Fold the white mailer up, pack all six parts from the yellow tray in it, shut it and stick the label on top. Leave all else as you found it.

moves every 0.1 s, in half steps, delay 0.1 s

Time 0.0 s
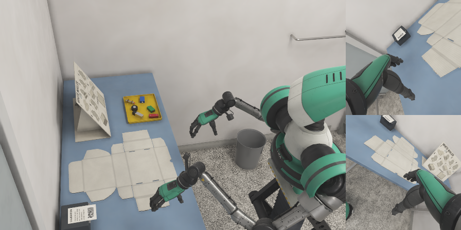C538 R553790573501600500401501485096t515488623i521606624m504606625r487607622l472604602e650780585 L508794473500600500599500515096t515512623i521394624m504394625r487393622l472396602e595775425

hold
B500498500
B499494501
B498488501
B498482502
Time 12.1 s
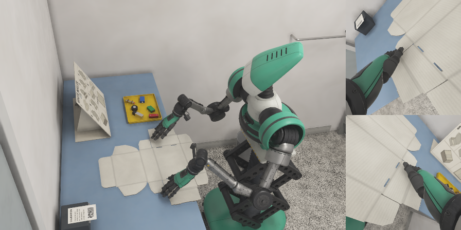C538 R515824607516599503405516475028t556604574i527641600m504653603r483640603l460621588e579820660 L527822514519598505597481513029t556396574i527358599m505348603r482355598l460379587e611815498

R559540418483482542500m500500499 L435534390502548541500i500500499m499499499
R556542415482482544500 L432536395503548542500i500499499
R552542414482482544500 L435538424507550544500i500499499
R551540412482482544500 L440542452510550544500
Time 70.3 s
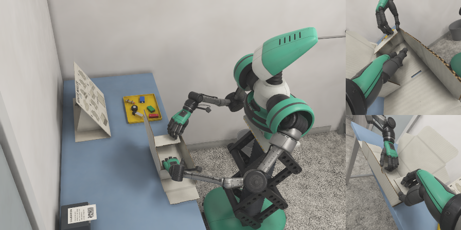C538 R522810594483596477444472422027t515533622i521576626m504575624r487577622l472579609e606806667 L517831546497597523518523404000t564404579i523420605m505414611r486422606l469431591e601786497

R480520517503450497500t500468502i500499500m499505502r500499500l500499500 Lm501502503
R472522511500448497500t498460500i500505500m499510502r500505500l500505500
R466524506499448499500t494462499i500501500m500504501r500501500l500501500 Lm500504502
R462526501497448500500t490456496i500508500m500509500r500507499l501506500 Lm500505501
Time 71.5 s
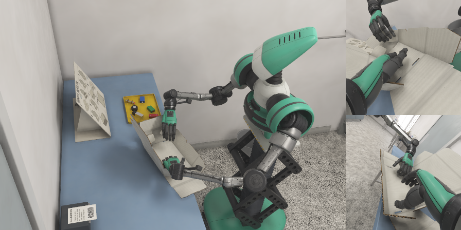C538 R514813595500595470500470405058t515509625i521581625m504583625r487584621l473588609e581797668 L517831548497597522517522404000t564404579i523420605m505416611r486422606l469431591e600787497

R500502492t500498499
Rm500502500 Lm500506501
hold
R499500499 Lm501506502
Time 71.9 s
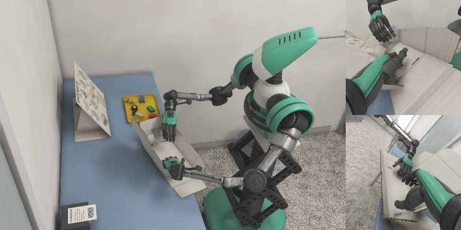C538 R514813593500595470500470405061t515508624i521585625m504585625r487585621l473588609e581798668 L517831547497598522517522404000t564404579i523420605m504417610r486422606l469431591e601786497

Lm501505502
R497500497501498501500t500503500i500499500m500498500r500498500l500499500
R482504482520486503500t500505500i500498500m500499500l500497500
R459508462541472504500t500502500i500499500m500499500r500499500l500499500 Lm500504502
R443514452548464506500t500502500i500499500m500499500r500497500l500497500
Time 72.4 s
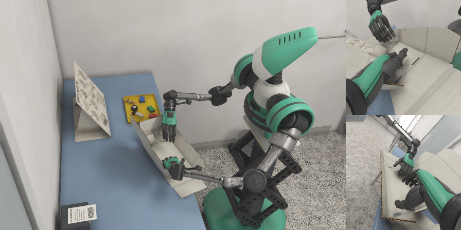C538 R514814593500597475504475403058t515511624i521584625m504584625r487584621l473586609e578796667 L517831547497598522518522404000t564404579i523420605m505417611r486422606l469431591e600786497

R443524455542464506500t500511500i500495500m500496500
R455540469523472503500t500502500i500497500m500497500 Lm500503502
R466554483503480500500t500508500i500495500m500497500
R480560494494490500500t500496500i501500500m500499500
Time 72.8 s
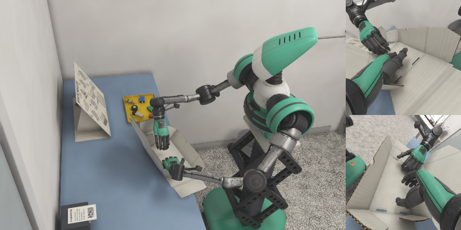C538 R503819585500600502529502404048t515518624i521580625m504581625r487581621l473583609e559785652 L517831547497597522517522404000t564404579i523420605m505417611r486422606l469431591e601786497

R492552497i500501500 Lm500503502
R499532499 L499516499
R500520500t499497500m500501500 L497510503
L496480504m500502503
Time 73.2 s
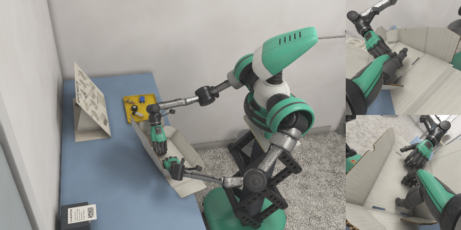C538 R501827584499600499533500406049t516515624i521578625m504579625r487581621l473583609e559785649 L517831547497598522518522404000t564404579i523420605m505418611r486422606l469431591e600786498

L497440503499498496500m500500503
Rt499497501i500504501 L504408501514474494500m500498500
Rm500502501 L520400500531446489500m500497498
Rt498497501i499505501 L531402500542426486500
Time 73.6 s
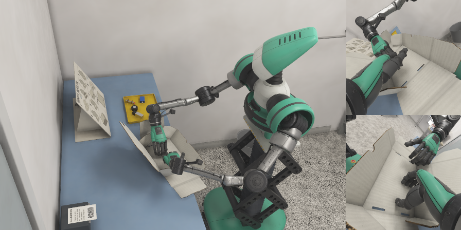C538 R500827584500600499533499406049t516515624i522578625m504580625r487581621l473583609e559785649 L518820548498597524524524406000t564404579i523420605m505418613r486422606l469431591e602785495

Ri499505500m500501500 L531404503544424484500
Rt498496500i499506500 L521434504533446490500
Rt498496500 L506470503516476496500
Ri499506500
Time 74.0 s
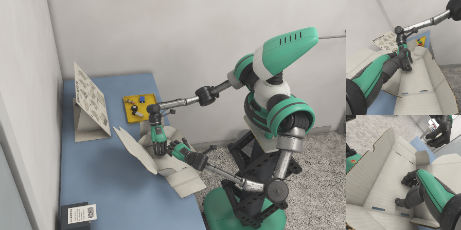C538 R501827584499600500533500406050t516515625i521579625m504580625r487581621l473583609e559785649 L524802550488588546565542437000t564404579i523420605m505416611r486422606l469431591e621788486

Rt498495500
Rt497495500i499506500 L496502499
Rm499500500
Rt497495500
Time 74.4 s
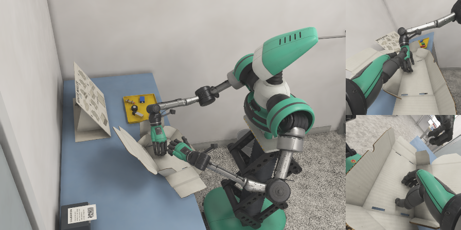C538 R501827584499600500533500406051t516514624i520580625m504580625r487581621l473583609e559785649 L524801550487587548567543439000t564404579i523420605m505416611r486422606l469431591e622788486

L496504499
Ri500505501
Rt497494500i501505501
Rt496494500m500501501
Rm500500501
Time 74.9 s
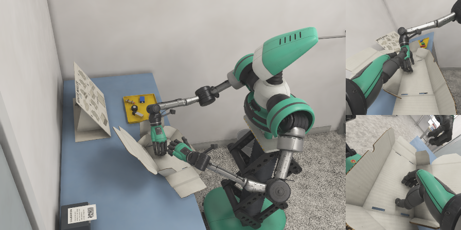C538 R501827584500600499533500406052t516514624i520580625m503580625r487581621l473583609e559785649 L524801550487587548567543439000t564404579i523420605m505416611r486422606l469431591e622788486

Rm501500500 Lt501501501i500500501
Lt510515510i500496509m500498502r500499501
Lt509545529i499487518m500492508r500494507l500497505
Lt487574541i498478517m499486511r501484513l502486512
Lt447590533m499485509r501478513l503472512
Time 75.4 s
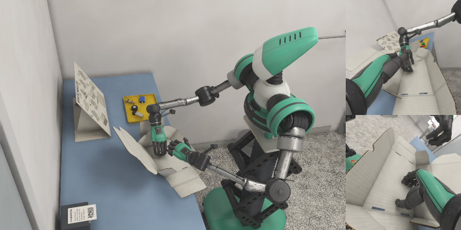C538 R500827584500600499533499406053t515512624i521580625m504581625r487581621l473583609e559785649 L524801550487587548567543439000t573420591i523413615m505413615r486420608l469430593e622788486

Lt448566517i499493502m499487506r501482508l503469504
Rt498497501 Lt464536502i500497500m500492503l502482499
Lt488514497r500496501l502495499
Lt492505498r500497500l501498499
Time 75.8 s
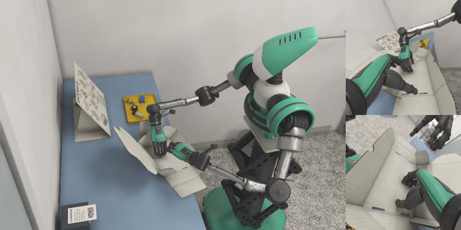C538 R500827584500600499533499406054t514512624i521580626m504581625r487581621l473583609e559785649 L524801550487587548567543439096t524507625i521396625m504395625r487397621l471397603e622788486

R500520503t498497500 Lr500497500
Rt500501500i501500500m500499500 L500502492494490494500t495495501i500509501m500505500r500505500l500502501
Rt501507499i500496500m500498500 L511506472484464482500t498491501m500510500l500504502
Rt501513498i500493499m500496499 L523512458473442470500t499487501i500511501m500512500r500509500l500507504
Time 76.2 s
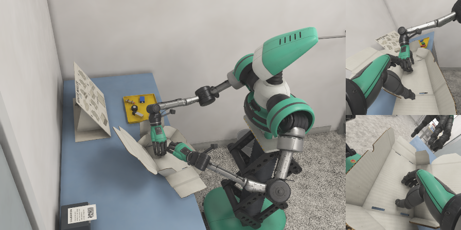C538 R500827584499600500533500406053t514512625i521580626m504581625r487581621l473583609e559785649 L524801549487588546569541440096t516511623i521397625m504395625r487395621l473398603e622788485

Rt501511499i499494500m500497500 L525514452469432466500t500487500i500511500m500512500r500511500l500509504
Rt501508499i499495500m500499500 L515516448472430466500t500489500i500512500m500512500r500512500l500510503
Rt501502500i500497500m500501500 L493526442483428463500t500492500i500504500m500503500r500509500l500506502
Rt501500500i500498500m500502500 L474538438491428460500t500497500i500501500m500501500r500501500
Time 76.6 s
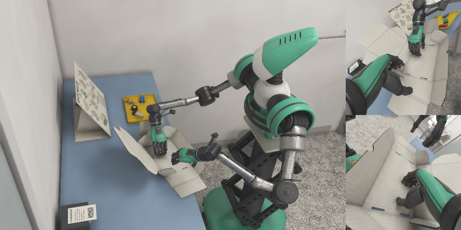C538 R500827583500600499533499406045t515518624i521580625m504577625r487581621l473583609e559785649 L529804539492597524595514473069t515495624i521412625m504410625r487408621l473409609e626783479

Rt501499500 L460546435497426458500t500498500i500501500m500501500r500504500l500501500
Rt500498500i500499500 L462546453499432462500t501485499i500509500m500506500
L479542504500448477500t500499500i500501500m500501500r500501500l500501500
Rt500498500m500501500 L496532547497466494500i500499500m500502500r500501500
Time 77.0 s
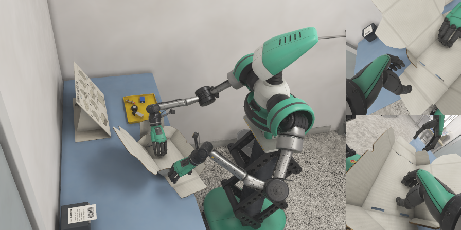C538 R500827583500600499533499406047t515518624i521579625m504579625r487581621l473583609e559785649 L524812526508597522596487523059t515488624i521416625m504413625r487414621l473413609e617786485

Rt500498501 L504516564492486509500i500497500
Rt500497501 L503504562487500518500
L494500559485506527500
L482502558485508530500t500501500
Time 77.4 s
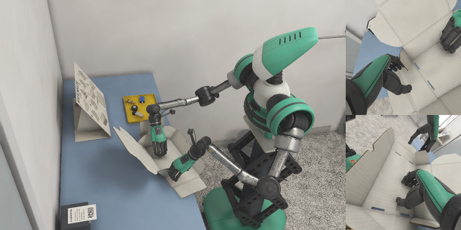C538 R500827583500600499533499406047t515518624i521580625m504580625r487581621l473583609e559785649 L523816537501598518592492538060t515490624i521415625m504415625r487415621l473413609e614790491

L469506554486506525500
L462514544487504518500
L462518533490502513500
L463520523493500510500
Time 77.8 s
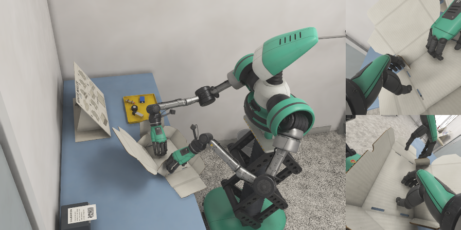C538 R500827583499600499533500406047t515518624i521579625m504580625r487581621l473583609e559785649 L518817547484598508593512534060t515491624i521416626m504415625r487415621l473413609e612793497

L466522514494498508500
L467524510494498506500
Ri500501500 L469528506494500506500
L486520503
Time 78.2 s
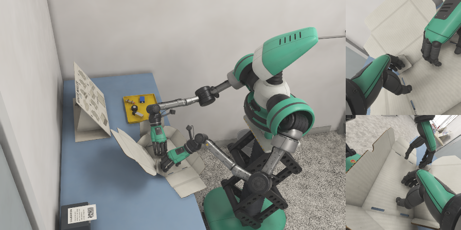C538 R500827583499600499533500406047t515518624i521579625m504580625r487581621l473583609e559785649 L511821550478598503592519533060t515491624i521416626m504415625r487415621l473413609e608795502

L527500499506500497500e516498482
L562488494511500491500
L576494486510502490500
L573506474507502493500
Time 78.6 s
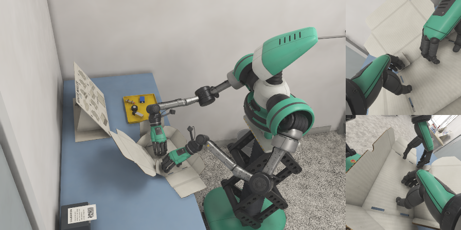C538 R500827583499600500533500406047t515518624i521580625m504580625r487581621l473583609e559785649 L515822550479598506592518534060t515491624i521416626m504415625r487415621l473413609e611795500

L566510459
L556494455501510499500t500505500i500495500m500496500r500496500l500497500
L538454467500532506500t500507500i500493500m500494500r500494500l500495499
L518424490501556513500t500504500i500496500m500496500r500496500l500498500e531426418
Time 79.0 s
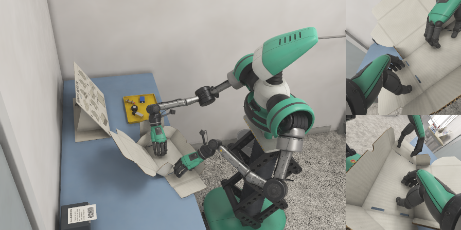C538 R500827583499600500533500406047t515518624i521580625m504580625r487581621l473583609e559785649 L529822543481598509594515531062t515492624i521415626m504415625r487414621l473412609e624793490

L500418506503574517500t500506500i500494500m500493500r500493500l500494498
L489430514509578517500t500504500i500496500m500496500r500496500l500496498
L477454517514572514500t500509500i500492500m500491500r500491500l500492497
L470474516518564513500t500509500i500494500m500491500r500491500l500493497
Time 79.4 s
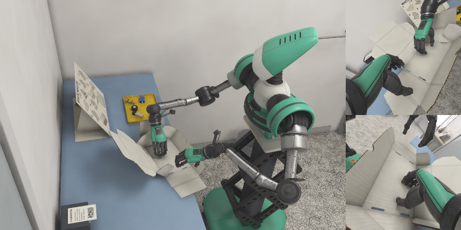C538 R500827583499600500533500406047t515518624i521580625m504580625r487581621l473583609e559785649 L531807544478595520596525486077t515499624i521407626m504407625r487406622l473407608e629777475

L469486514518558513500t500504500m500495500r500496500l499494497
L468486513517554511500t500506499i500494499m500494500r500494500l499493496
L468486513517554511500t500505499i500493499m500494500r500494500l499494497
L473488513516544510500l500496498
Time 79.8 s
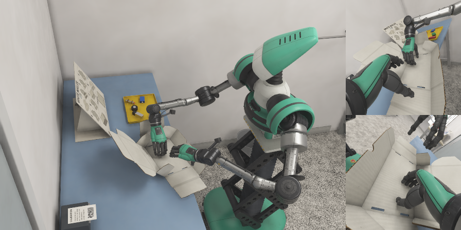C538 R500827583499600500533500406047t515518624i521580625m504580625r487581621l473583609e559785649 L527803548483591539579536451093t515507624i521399625m504399626r487399622l472400604e624770472

L484492507
L494498503503506500500
L497500500
L497502500500500500500
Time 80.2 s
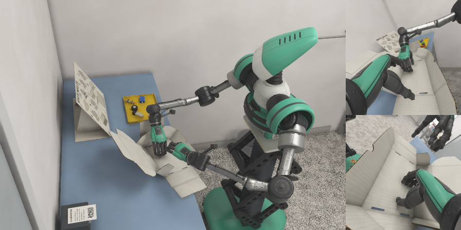C538 R500827583499600500533500406047t515518624i521580625m504580625r487581621l473583609e559785649 L524801550488587548567543439096t515512623i521396625m504394626r487393622l472396602e619773474

hold
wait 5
Lt509495502i500495498m500499500
Lt540471500i501486494m500490498r500496499l499499499
Lt559440485i504471483m500477495r498484493l497495497
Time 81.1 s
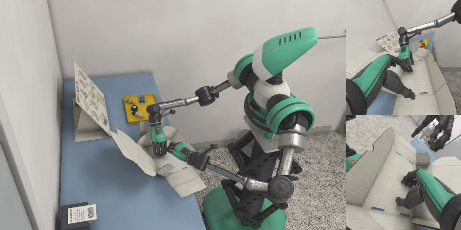C538 R500827583499600500533500406047t515518624i521580625m504580625r487581621l473583609e559785649 L524801550488587548567543439096t520509624i521394624m504393626r487393622l472396602e619773475

Lt548416465i505466475m500466487r497476488l493491493
Lt506413453i504477481m500465479r496474484l490485487
Lt483440465i502488488l491487486
Lt485473483r498491493l494487486
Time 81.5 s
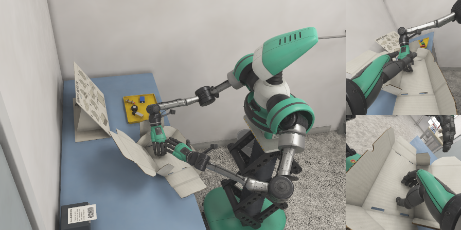C538 R500827583499600500533500406047t515518624i521580625m504580625r487581621l473583609e559785649 L524801550488587548567543439042t574415586i526362604m504353609r484366608l464386595e619773475

Lt491492495i500499499m501498498
Lt498499500i499520510m501513509r500505503l499498498
Lt501502502i498543510m501539517r502525511l502512509
Lt503504503i498552500m500558509r503547509l505534515
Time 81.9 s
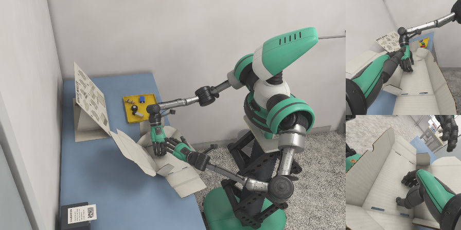C538 R500827583499600500533500406047t515518624i521580625m504580625r487581621l473583609e559785649 L524801550488587548567543439020t561399576i525373611m505356610r483364606l460377586e619773475

Lt502503502i498535494m500548499r503549499l507546506
Lt503503501m500526494r502535491l505538497
Li500506497m500509497
Lt501502501m500505497
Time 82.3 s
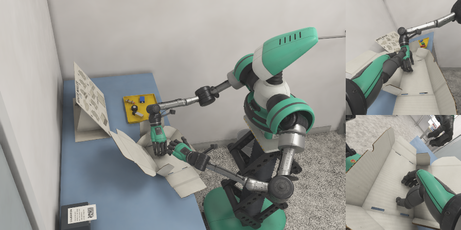C538 R500827583499600500533500406047t515518624i521580625m504580625r487581621l473583609e559785649 L524801550488587548567543439000t564403579i523417607m505412614r486419607l467426594e619773475

L496502501t500501501l501503498
L473518501503506497500i500500499
L439540502506512492500
L417556504508516489500
